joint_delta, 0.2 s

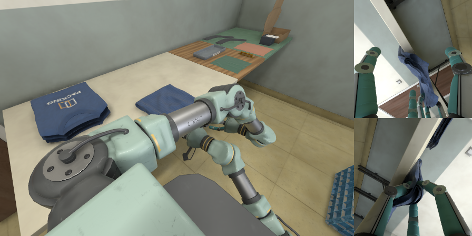R joints 37 -8 -63 88 -125 41 137, 368 345 827, -1 99 -17, 0 17 99, 8, tips 0 -6 148, 11 10 148, -12 9 148. L joints 88 -3 -148 59 -155 143 -85, 561 285 798, -1 98 -18, 1 -18 -98, 142, tips 0 82 147, 70 -41 147, -71 -41 147. Torso joints 248. Base. Head 45 45. Camera 84 58 1286, 50 50 -71, 71 -71 0

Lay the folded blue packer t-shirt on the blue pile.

R500500500500500500500503t500521487i477484483m524485484 L500502500500500498501500t500500500i500500500m500500500 B500500500 E500500
